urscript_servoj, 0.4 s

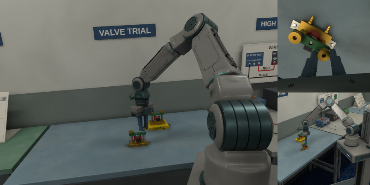R joints 70 49 42 100 -42 48 -164, 465 -334 90, 0 1 -100, -40 -92 -1, 24. Torso joints 566. Base. Camera 74 470 489, 44 -87 -24, -90 -44 -6
servoj([1.2143, 0.8522, 0.7403, 1.7515, -0.7366, 0.8436, -2.8598])
rq_move(200)
set_torso([0.566])
set_base([0.000, 0.000, 0.0000])

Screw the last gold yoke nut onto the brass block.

servoj([1.2089, 0.8610, 0.7335, 1.7485, -0.7423, 0.8373, -2.8560])
rq_move(221)
set_base([0.000, 0.000, -0.0001])
